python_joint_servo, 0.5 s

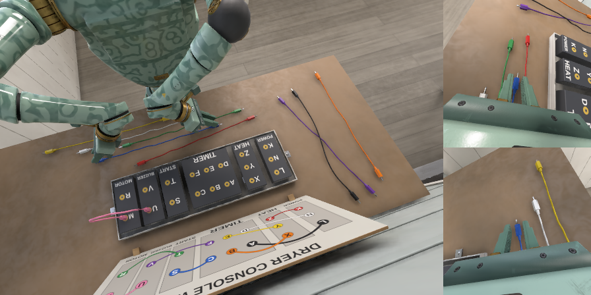R joints 117 27 -131 119 121 -121 45, 431 -278 878, 10 -69 -71, -99 1 -14, 24. L joints 119 -3 -131 101 137 -112 43, 433 135 876, 9 70 -70, 99 1 14, 17. Torso joints 260. Base. Camera 790 62 1534, -35 10 -93, 31 95 -2
right.servo_j([2.041, 0.470, -2.292, 2.072, 2.103, -2.106, 0.778])
right.gripper.move(0.024)
left.servo_j([2.073, -0.049, -2.288, 1.761, 2.384, -1.960, 0.758])
left.gripper.move(0.017)
torso.move(0.260)
base.move(0.000, 0.000, 0.000)

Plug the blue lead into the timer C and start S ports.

right.servo_j([1.937, 0.450, -2.262, 1.915, 2.152, -2.129, 0.622])
left.servo_j([1.967, -0.055, -2.294, 1.606, 2.429, -2.007, 0.601])
left.gripper.move(0.025)
